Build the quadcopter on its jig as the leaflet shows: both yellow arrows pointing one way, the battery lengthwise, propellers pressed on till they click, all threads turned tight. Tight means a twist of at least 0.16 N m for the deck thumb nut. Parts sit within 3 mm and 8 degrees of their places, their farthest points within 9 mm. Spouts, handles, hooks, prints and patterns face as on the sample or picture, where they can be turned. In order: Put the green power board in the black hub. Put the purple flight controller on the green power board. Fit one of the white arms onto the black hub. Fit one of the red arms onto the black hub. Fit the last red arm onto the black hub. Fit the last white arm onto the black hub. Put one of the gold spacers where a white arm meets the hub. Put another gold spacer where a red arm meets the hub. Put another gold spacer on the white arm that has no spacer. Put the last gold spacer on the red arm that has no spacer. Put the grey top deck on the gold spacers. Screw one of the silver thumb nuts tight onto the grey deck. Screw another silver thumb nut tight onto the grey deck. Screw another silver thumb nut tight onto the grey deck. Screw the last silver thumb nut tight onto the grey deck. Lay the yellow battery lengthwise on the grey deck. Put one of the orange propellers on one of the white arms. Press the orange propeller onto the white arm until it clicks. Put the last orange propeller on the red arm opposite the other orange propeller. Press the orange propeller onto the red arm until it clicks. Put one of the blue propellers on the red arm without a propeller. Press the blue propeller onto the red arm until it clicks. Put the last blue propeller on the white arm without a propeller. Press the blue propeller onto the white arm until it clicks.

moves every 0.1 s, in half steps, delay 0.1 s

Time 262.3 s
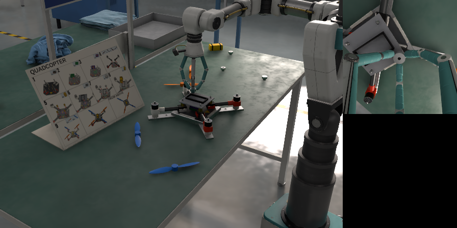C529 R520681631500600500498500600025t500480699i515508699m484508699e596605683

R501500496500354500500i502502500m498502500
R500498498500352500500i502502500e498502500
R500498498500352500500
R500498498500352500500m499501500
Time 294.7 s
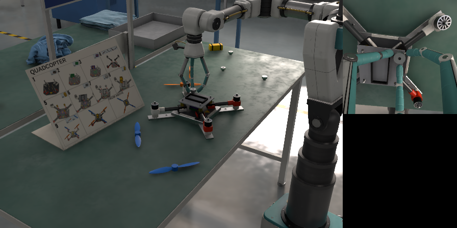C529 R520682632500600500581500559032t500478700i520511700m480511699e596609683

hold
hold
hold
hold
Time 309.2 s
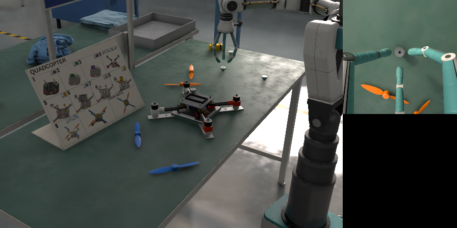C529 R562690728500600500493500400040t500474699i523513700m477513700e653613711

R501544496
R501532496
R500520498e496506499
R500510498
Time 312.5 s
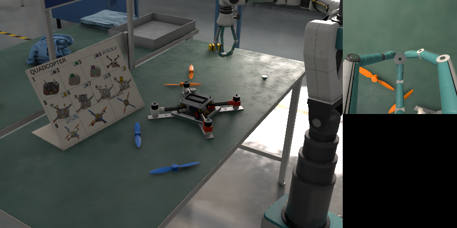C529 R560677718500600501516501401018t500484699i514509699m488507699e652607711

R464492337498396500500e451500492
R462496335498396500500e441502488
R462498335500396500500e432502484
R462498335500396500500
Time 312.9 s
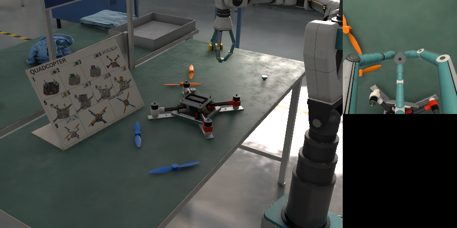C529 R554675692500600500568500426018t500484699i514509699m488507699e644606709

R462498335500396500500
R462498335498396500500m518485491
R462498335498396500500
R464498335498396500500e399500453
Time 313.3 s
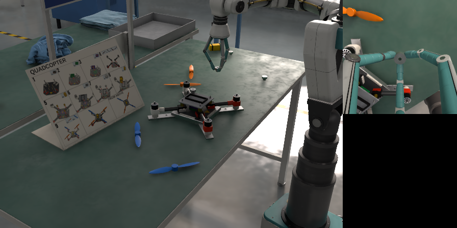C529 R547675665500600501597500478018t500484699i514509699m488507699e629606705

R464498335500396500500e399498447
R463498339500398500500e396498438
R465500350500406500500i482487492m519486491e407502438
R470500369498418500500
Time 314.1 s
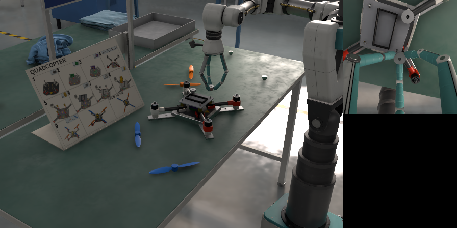C529 R537675621501600500572499569018t500484699i514508699m488507699e600606687

hold
hold
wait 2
R500500498
Ri483486492
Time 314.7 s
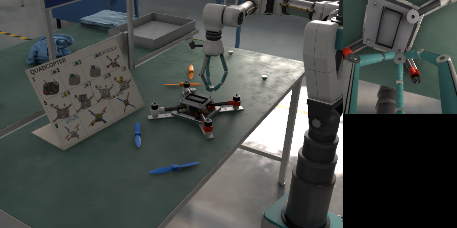C529 R537675620500600500571500571018t500484699i514508699m488507699e600606687

hold
hold
R500500498500494500500
R500504498502486500500
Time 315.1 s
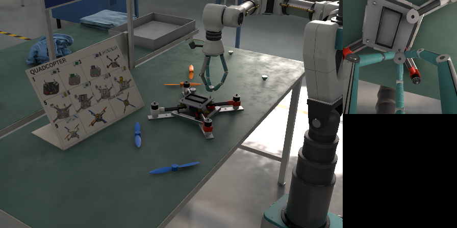C529 R537675620500600500571500571018t500484699i514507699m488506699e600606687

R500512498502484500500
R500518498502484500500
R498524498500490502500
R498524498
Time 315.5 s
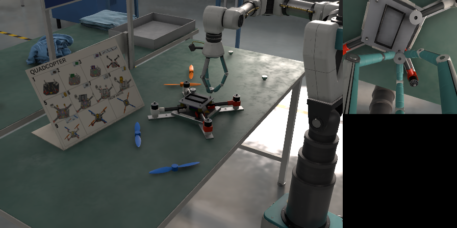C529 R537677620500600501564499577018t500484699i514507699m488506699e600607687

R500522498
R500518498
hold
Ri482487492m518485492
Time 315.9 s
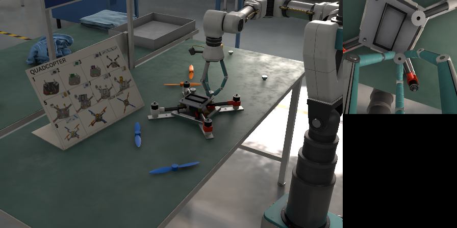C529 R537681620500600500563500577018t500484699i514507699m488506699e600610687

hold
hold
R500502498
hold
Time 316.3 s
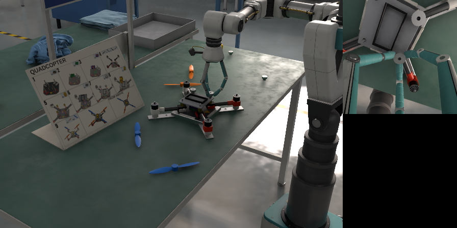C529 R537682620499600500563500577018t500484699i514507699m488506699e600610687

R500504498
hold
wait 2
R501502496500524498500
R501502496500550500500
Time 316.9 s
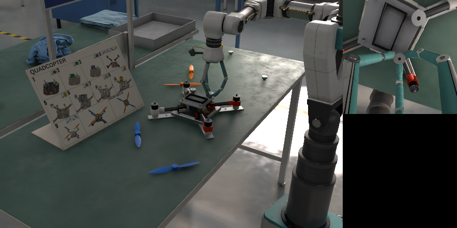C529 R537682620499600500563500577018t500483699i514507699m488506699e600610687

R499500496500588500500
R499500496500618500500e500502500
R499500496500638500500
R499500496500644500500
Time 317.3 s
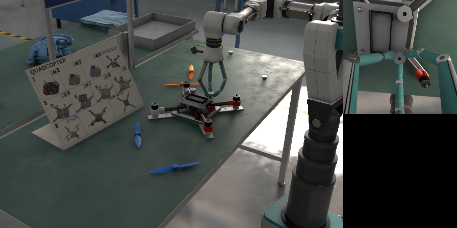C529 R537682620500600500589500546018t500483699i514507699m488506699e600611687

R499500496500646500500
R498500498500646500500
R498500498500648500500e500504500
R498500498500648500500
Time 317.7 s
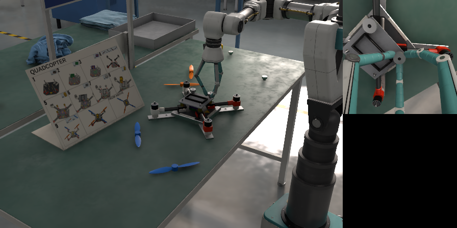C529 R537682620500600500594500466018t500483699i514507699m488506699e600612687

R498500500500648500500
R498500500500648500500m517485492
R498500500500648500500
R498500500500648500500
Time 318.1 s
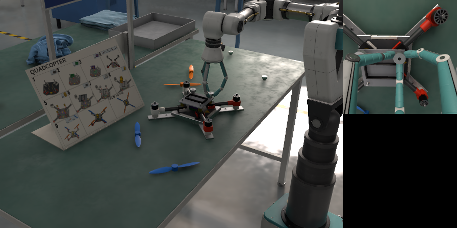C529 R537682620500600500538500407018t500483699i514507699m488506699e600613686

R500500500500648500500e502504500
R500500500500648500500
R500500500500646500500
R500500498500646500500
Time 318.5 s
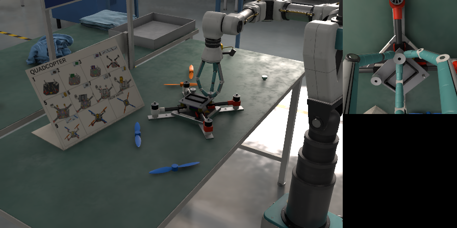C529 R536682620500600500456500410018t500483699i514507699m488506699e600614686

R502498498500646500500
R502498498500648500500e504508503
R502498498500648500500
R502498498500648500500
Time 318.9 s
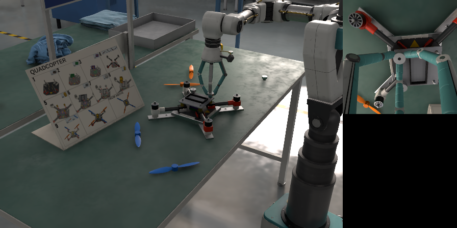C529 R537682620500600500404500473018t500483699i514507699m488506699e600615686

R502498498500648500500
R502498498500648502500
R503498496500648502500e504508503
R501498496500646502500
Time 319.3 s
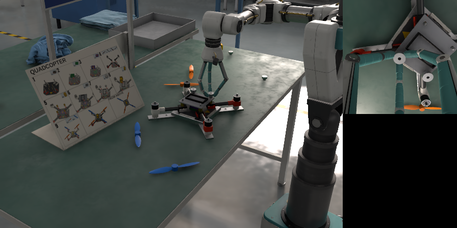C529 R537682621500600500416500554018t500483699i514507699m488506699e600617686

R501498496500646500500
R501498496500644500500
R501498496500624500500
R501498496500598500500
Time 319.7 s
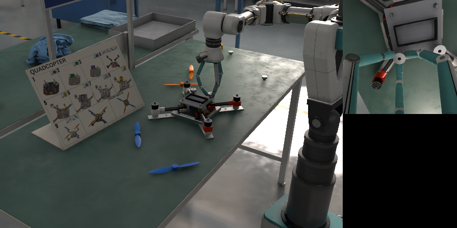C529 R537682620500600500483500599018t500483699i514507699m488506699e600618686

R501498496500560500500
hold
Rm517484492
hold
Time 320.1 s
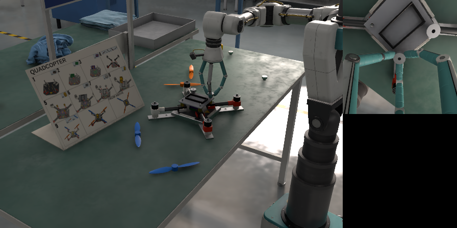C529 R537682620500600500526500596018t500483699i514507699m488506699e600620686

hold
Rt500512496i487491495m513488494
R498496498500494500500t500504499i496497498m504496498
R499496496500474500500t500499500i501500500m499500500
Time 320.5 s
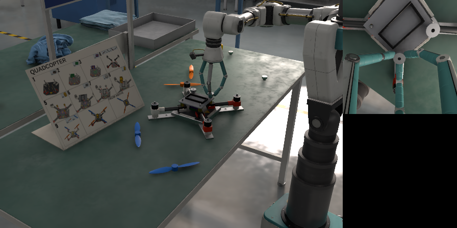C529 R537682620500600500527500596018t500483699i514507699m487506699e600620686

R499494496500448500500t500499500i501501500m499501500e500488502
R499494496502412500500t500499500i502500500m499501500
R499494496502382500500t500498500i502500500m499501500
R499496496502364500500t500497500i503500500m498501500
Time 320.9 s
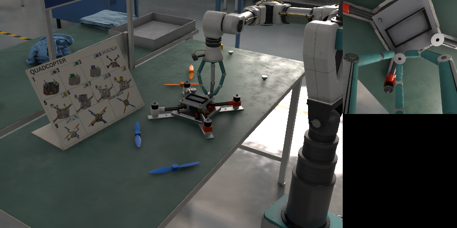C529 R537682620500600500494500600023t500481699i516509699m485507700e600618686

R500498498500356500500t500498500i502501500
R500500498500352500500t500501500
R500498498500352500500t500501500m499501500e504488503
R500498498500352500500t500499500i500501500m497503500
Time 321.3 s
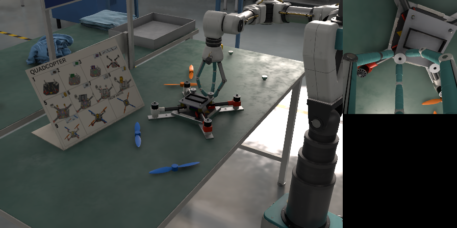C529 R537681620500600500423499564027t500479699i518509699m483508700e600617686

R498498498500352498500m498503500
R500500498500352498500i501501500
R500500498500352498500
R501498496500352500500
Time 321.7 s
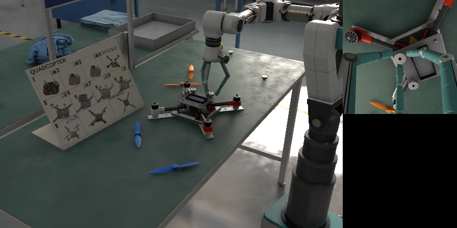C529 R537681620500600500401500485031t500478699i519511699m481511700e600615686

R500498498500352500500e503488505
R500498498502350500500
R500498498502350500500
R501498496500352500500
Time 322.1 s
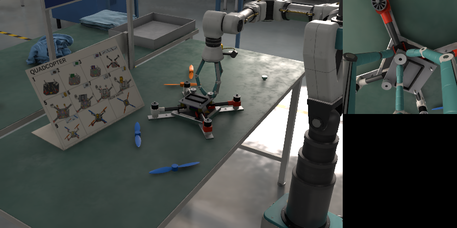C529 R537682620500600500445500416031t500478699i519511699m481511700e600614686

R499498496500352500500
R498498498500352500500
R498498498500352500500
R500498498502352500500
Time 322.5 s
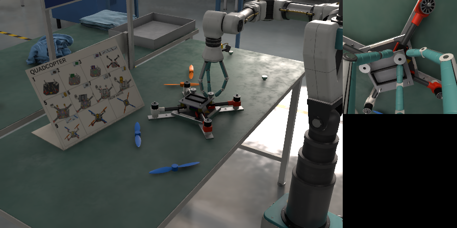C529 R537681620500600500527500404031t500478699i519511699m481511700e600613686

R500498498502352500500e502490502
R500498498502352500500
R501498496500354500500
R501502496500374500500
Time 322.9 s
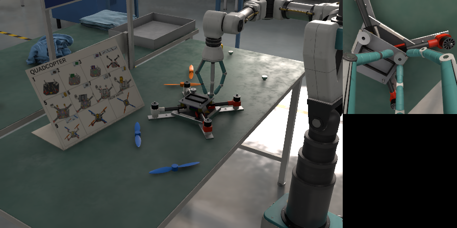C529 R537681620500600500590501456031t500478699i519511699m481511700e600612687

R501504496500402500500
R500504498500440500500
R500502498500470500500
hold
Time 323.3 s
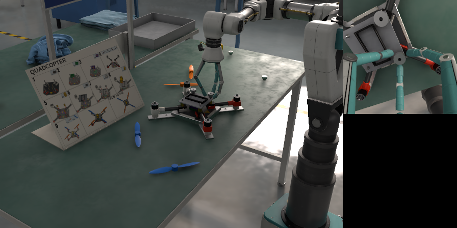C529 R537682620500600500600500507031t500478699i519511699m481511700e600612687

hold
hold
Rt500502500i498499500m503498499
R498498498500508500500t500504500i496498500m505497499
R500498498500528500500m504498500
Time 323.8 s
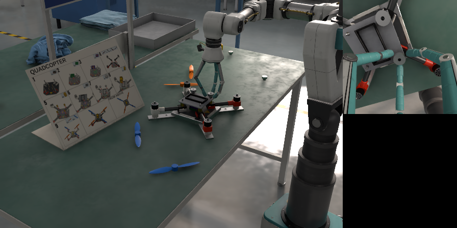C529 R537682620500600500600500510028t500479699i518510699m483510699e600612687

R501498496500552500500t500504500i496498500m503498500
R501498496500588500500t500504500i496498500m499500500
R500498498500618500500t500499500e500500500
R500498498500636500500t500503499i495498499m505497499
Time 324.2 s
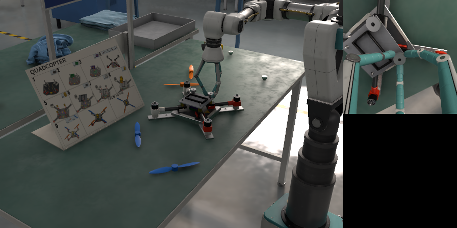C529 R537682620500600500597500477022t500483700i515508700m484509699e600612687

R501498496500644500500t500508497i489495496m512493496
R499498496500648500500t500513496i485492494m517489494
R498498498500648500500t500513496i484491493m517489493
R498498498500648500500e500504500
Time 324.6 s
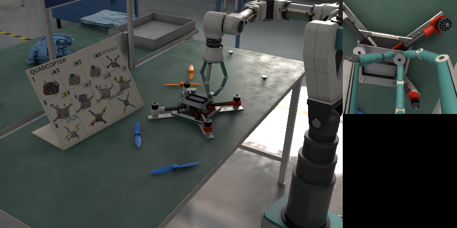C529 R537682620499600500550500413019t500484699i514507699m487509699e600613687

R500498498500648500500m515488493
R500498498500650500500
R500498498500650500500
R500498498500648500500
